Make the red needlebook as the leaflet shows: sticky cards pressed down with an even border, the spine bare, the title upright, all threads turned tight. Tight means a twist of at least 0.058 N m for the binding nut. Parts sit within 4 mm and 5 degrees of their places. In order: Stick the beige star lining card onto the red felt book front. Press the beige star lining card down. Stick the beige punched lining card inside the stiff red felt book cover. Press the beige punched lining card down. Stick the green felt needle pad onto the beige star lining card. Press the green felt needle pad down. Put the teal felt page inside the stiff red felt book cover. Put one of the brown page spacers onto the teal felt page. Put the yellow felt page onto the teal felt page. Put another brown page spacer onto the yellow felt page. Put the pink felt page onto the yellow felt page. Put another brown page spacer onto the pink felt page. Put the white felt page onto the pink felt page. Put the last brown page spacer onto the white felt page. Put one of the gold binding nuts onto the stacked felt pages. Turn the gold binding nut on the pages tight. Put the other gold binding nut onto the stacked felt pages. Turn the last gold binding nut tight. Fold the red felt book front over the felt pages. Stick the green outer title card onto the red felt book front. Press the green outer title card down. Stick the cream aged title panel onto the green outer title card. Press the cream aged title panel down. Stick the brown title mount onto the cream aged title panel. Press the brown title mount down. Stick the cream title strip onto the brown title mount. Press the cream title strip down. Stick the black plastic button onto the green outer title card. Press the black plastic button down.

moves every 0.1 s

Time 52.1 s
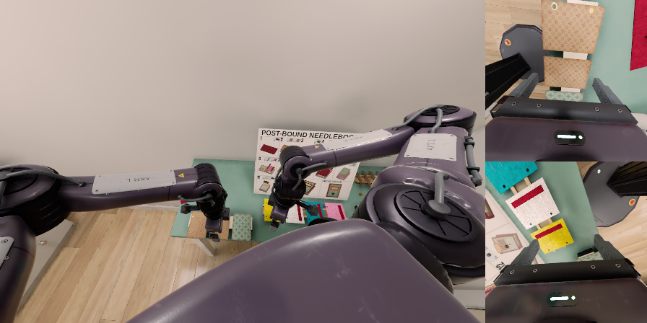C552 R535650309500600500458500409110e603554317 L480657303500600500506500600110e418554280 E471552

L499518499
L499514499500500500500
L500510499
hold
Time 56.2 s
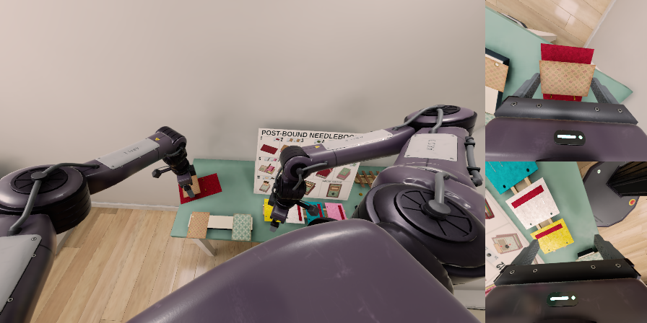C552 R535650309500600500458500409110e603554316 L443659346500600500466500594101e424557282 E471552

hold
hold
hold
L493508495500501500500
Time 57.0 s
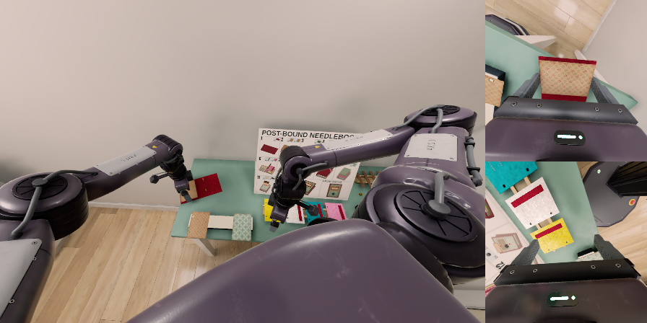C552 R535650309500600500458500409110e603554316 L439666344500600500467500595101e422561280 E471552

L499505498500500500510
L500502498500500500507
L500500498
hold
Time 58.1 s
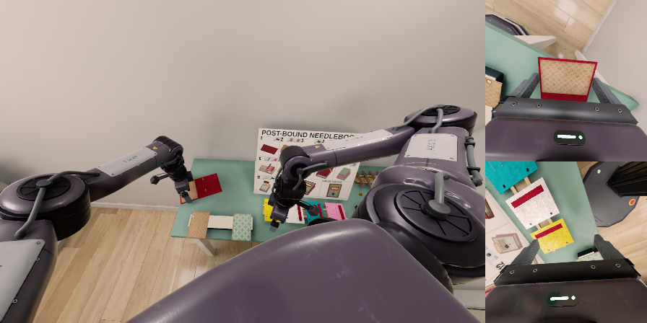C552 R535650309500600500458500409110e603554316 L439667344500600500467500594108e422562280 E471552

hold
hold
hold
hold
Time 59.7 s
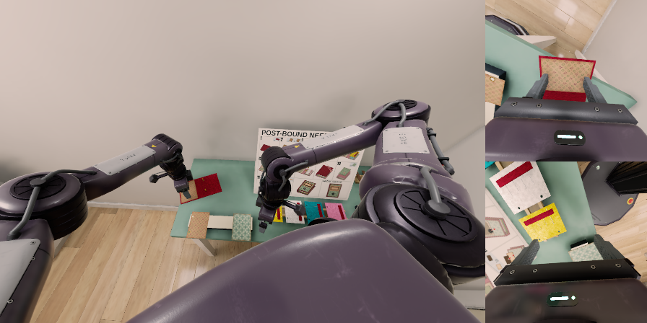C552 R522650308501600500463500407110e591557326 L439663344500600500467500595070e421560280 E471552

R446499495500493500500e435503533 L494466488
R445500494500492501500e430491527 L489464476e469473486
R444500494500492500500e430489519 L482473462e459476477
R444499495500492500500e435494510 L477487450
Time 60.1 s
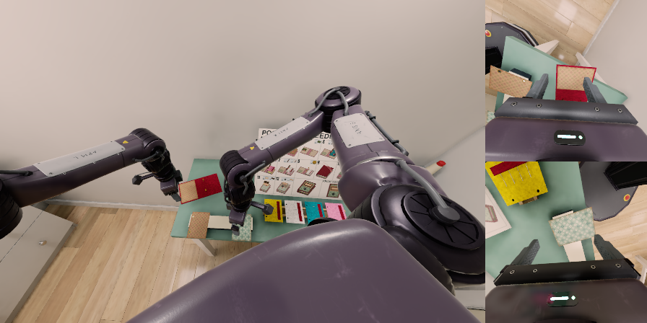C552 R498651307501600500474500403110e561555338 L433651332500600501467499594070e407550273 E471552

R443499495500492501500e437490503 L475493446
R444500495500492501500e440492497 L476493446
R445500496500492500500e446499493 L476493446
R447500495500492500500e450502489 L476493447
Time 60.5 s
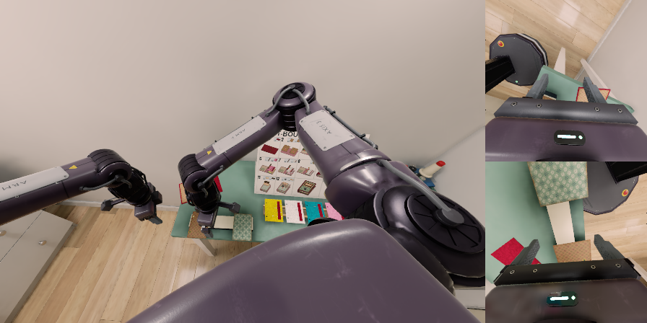C552 R473651306501600499486500401110e535553338 L422648309500600501467499594070e389545255 E471552

R451500496500493501500 L476493447
R458500497500494501500 L476493447
R472500498500496501500 L476493447
R483499498500498501500 L477493448
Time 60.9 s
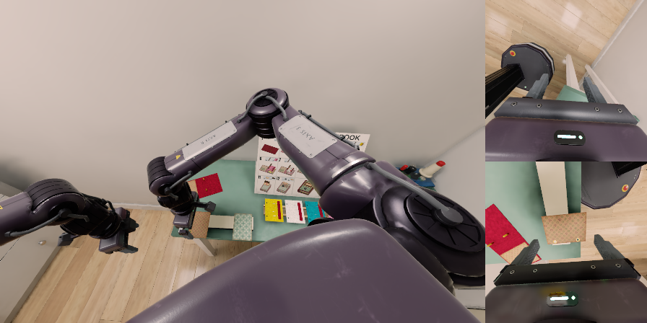C551 R457651305501600499494499400110e519554333 L410645285500600501467499595070e378543231 E471552

R493499499 L477493447
L477493448e497500439
L479493453
L482494460
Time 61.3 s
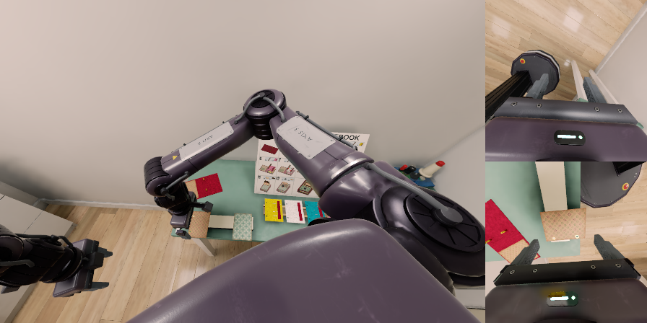C551 R455651305500600499494499400110e518554333 L400642264500600501467499595070e376544203 E471552

L487496471
L492498481
L497498491
hold
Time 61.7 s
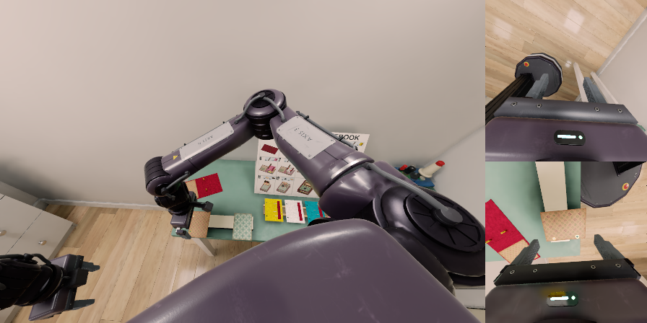C551 R455651305500600499494499400110e518554333 L397641257500600500467500595070e379547191 E471552

hold
hold
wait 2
L502499500
R502499500
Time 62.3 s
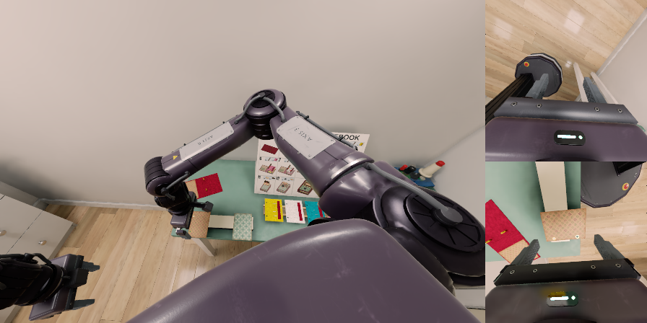C551 R455651305500600499494499400110e518554333 L397641257500600500467500595070e379547191 E471552

hold
L502499500
hold
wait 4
R502510500501500500500
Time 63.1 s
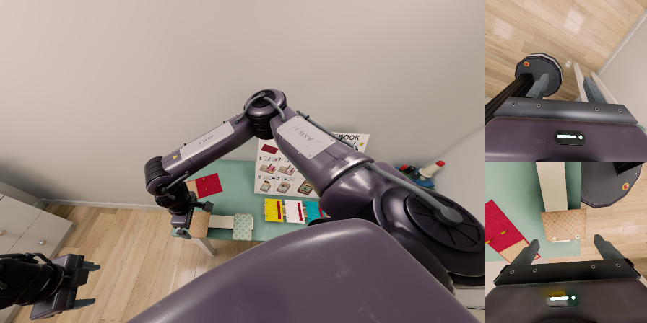C551 R456651305500600499494499400110e518554333 L397641257500600500467500595070e378547191 E471552

R502520501
R502522500
R502518500
R501514500
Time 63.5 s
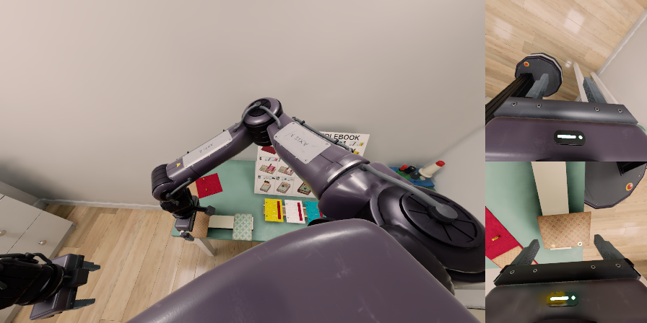C551 R456660306500600500494500400110e517559332 L397641257500600500467500594070e378547191 E471552

R501510500
hold
R501500500
R501499500500500500486
hold
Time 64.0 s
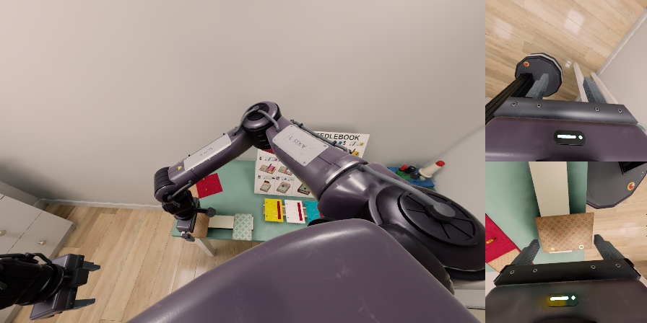C551 R456663306501600500494500400110e516561331 L397641257500600500467500595070e378547191 E471552

hold
hold
hold
hold
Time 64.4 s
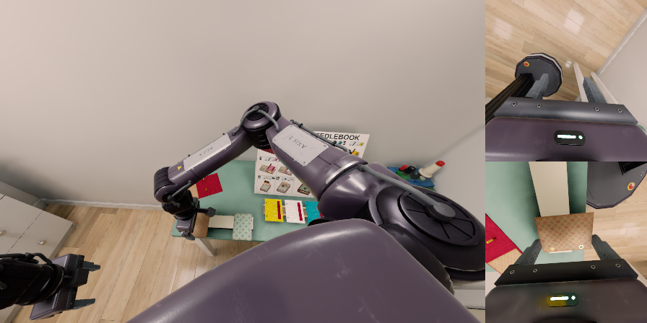C551 R456663306501600500494500400101e516561331 L397641257500600500467500594070e378547191 E471552

hold
R502500499500500500494
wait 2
R501487500e499491501
R501475503500499500500e503484504
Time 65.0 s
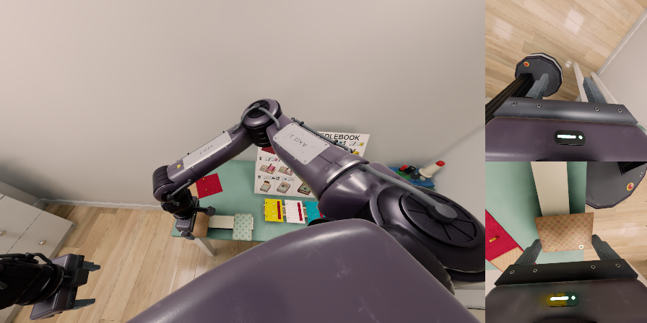C551 R456659306500600500494500400101e517559331 L397641257500600500467500595070e379547191 E471552

R503474520500495500500e510482507
R506482539500490500500e513482508
R507490553500488500500e514484507
R508497559500486500500 Le500500502
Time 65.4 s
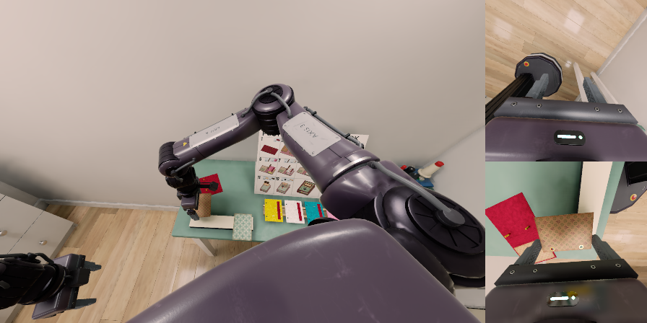C551 R458654325501600500510500401101e522553335 L397643258500600500467500594070e378547191 E471552

R509500560500486501500
R508500557501486501500e505493503
R507504551501487500500e495494499
R506512540501490500500
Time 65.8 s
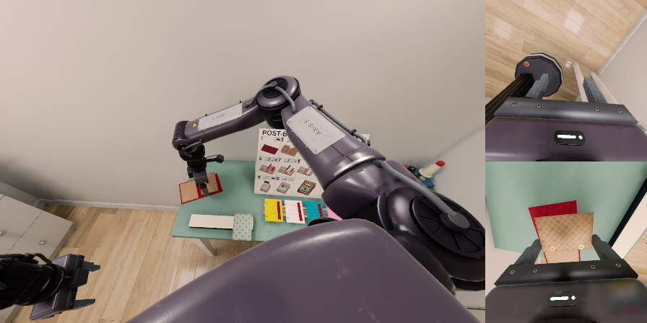C551 R461655349501600500530500405101e525548336 L397641257500600500467500595070e378547191 E471552

R503516523501494500500
R502516507
R502510499
R502502498500500501500
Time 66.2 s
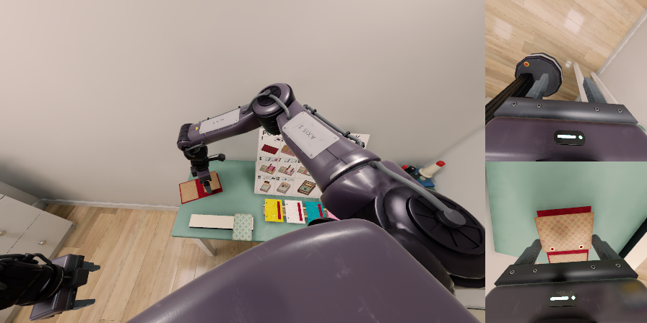C551 R462660352501600501533500406101e523552335 L397642257500600500467500595070e379547191 E471552

hold
hold
hold
R501502500
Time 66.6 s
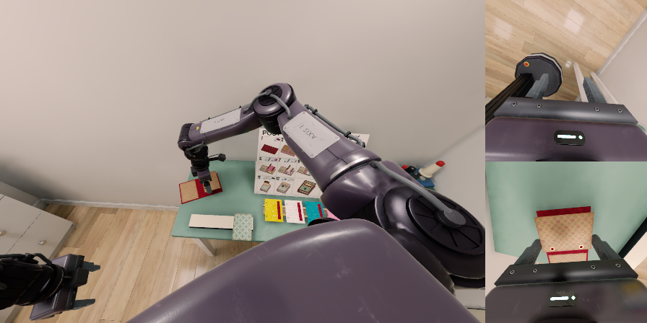C551 R462660352500600500533500406101e524552335 L397642257500600500467500594070e378547191 E471552

R502504501500501500500
R503504500
R502503500
R501502500
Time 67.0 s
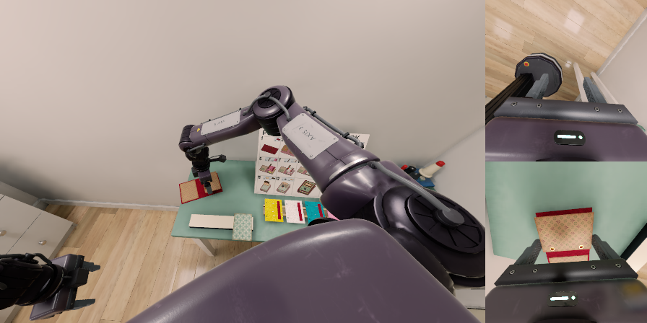C551 R462662353500600500532500405101e524553335 L397642257500600500467500594070e378547191 E471552

R501502499
R501502499
R501503500
R502502500
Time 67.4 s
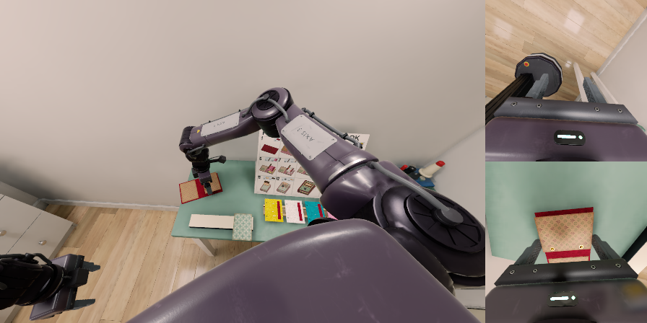C551 R462664353500600500533500405101e523554335 L397642257500600500467500595070e378547191 E471552

hold
hold
hold
R501503499
R501507499
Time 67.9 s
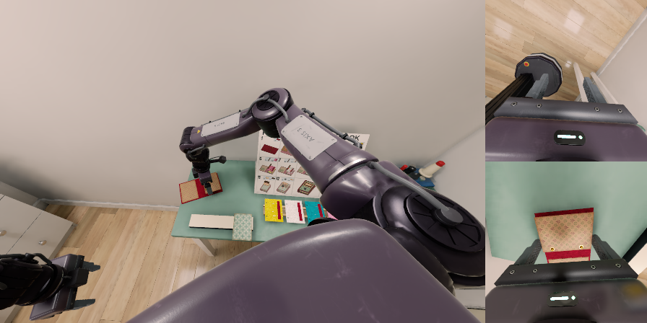C551 R462664353500600500532500405101e523555335 L397642257500600500467500595070e378547191 E471552

R502508499
R502506500500500500510
R501502500500500500508
R501500499
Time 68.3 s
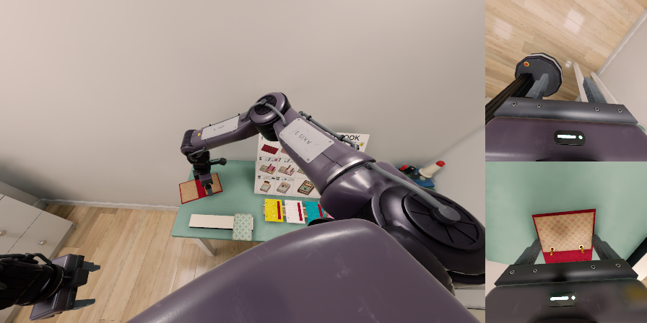C551 R462667353500600500532500405101e522557334 L397642257500600500467500594070e378547191 E471552

hold
hold
hold
hold
hold
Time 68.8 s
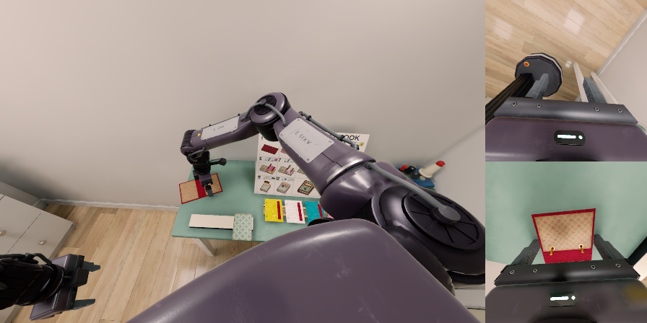C551 R462667353500600500532500405109e522557334 L397642257500600500467500594070e378547191 E471552

R505497501
R509496503
R510497503
R509498502
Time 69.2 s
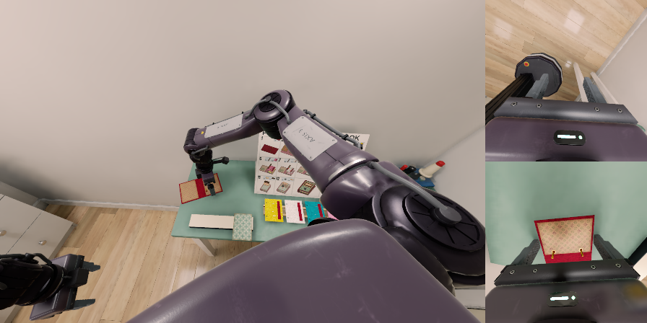C551 R465667354500600500532500405109e525556335 L397642257500600500467500594070e378547191 E471552

hold
R502499500
R501500499500500500461
hold
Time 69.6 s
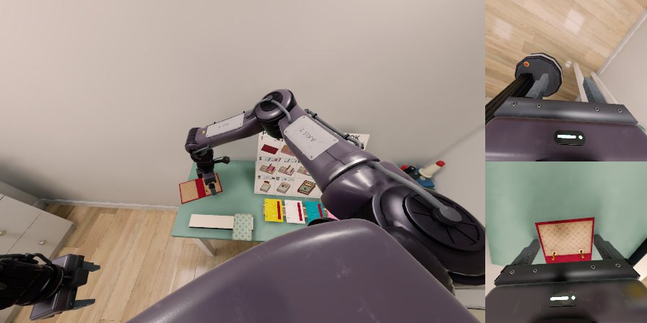C551 R466667354501600500532500405109e526556336 L397642257500600500467500595070e378547191 E471552

hold
hold
hold
hold
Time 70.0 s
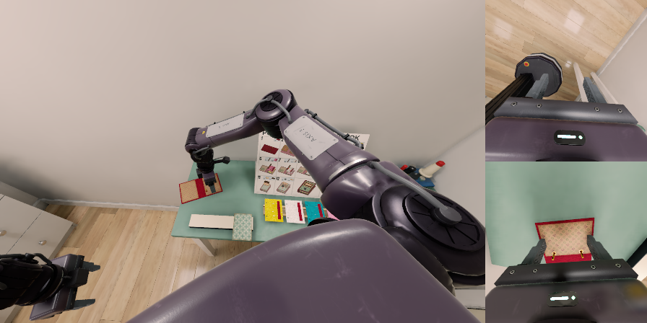C551 R466667354501600500532500405075e525556335 L397642257500600500467500594070e378547191 E471552

hold
hold
hold
R502501499
R502503499
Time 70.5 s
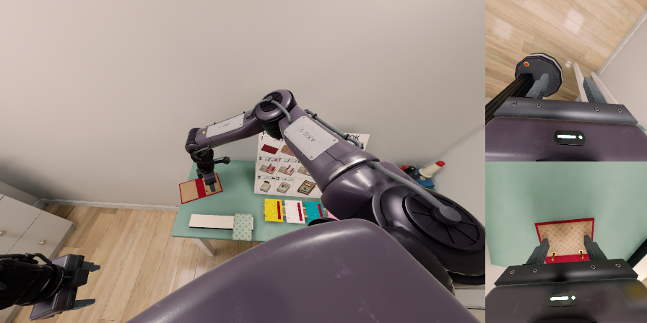C551 R466667354501600500532500405070e525556335 L397642257500600500467500595070e378547191 E471552

R501503500
R501503500
hold
hold
hold
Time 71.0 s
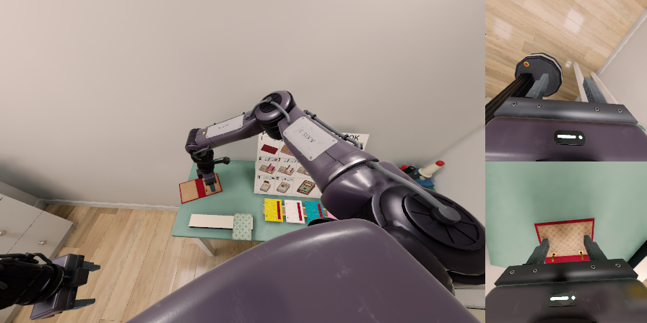C551 R466667354500600500532500405070e525557336 L397642257500600500467500594070e378547191 E471552

R501501500
R501496500
R501485500
R504473499
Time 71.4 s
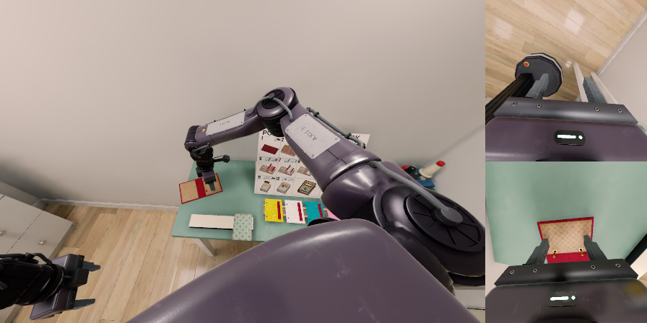C552 R466663354500600500532500405070e526555336 L397642257500600500467500595070e379547191 E471552

R515467493500497501500e521476507
R529468487499495502485e536474510
R544481482499492502500e548482509
R554494478498490503500e554490505
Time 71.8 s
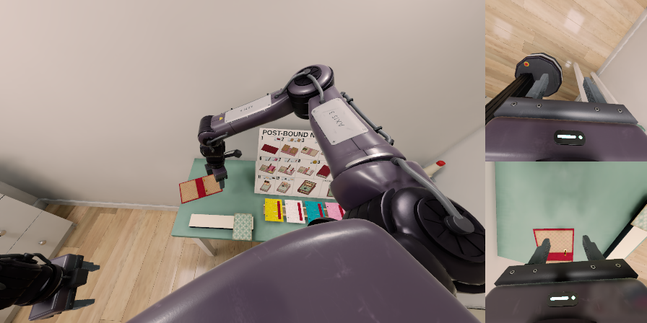C551 R480652348498600499541501409057e542545340 L397641257500600500467500594070e379547191 E471552

R557499476498489503500e558491501
R557500475498489503500e558497495
R556500475498490503500e562506490 Le500500503
R557500475497490503500e565512483
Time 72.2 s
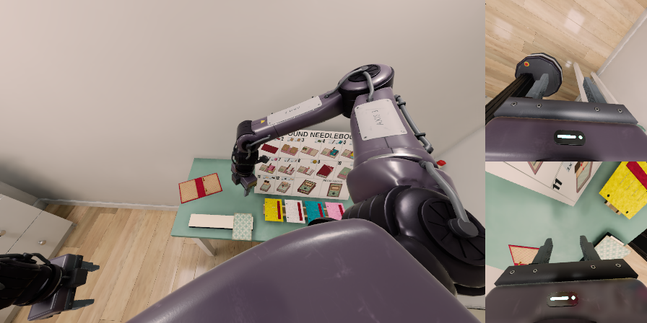C552 R502652338493600496554500416055e570543337 L397641257500600500467500594070e378547190 E471552

R557499476497489503500e564511475 Le499497504
R558501476498489502500e563512468
R558500477498489502500e560511459
R558499478497490502500
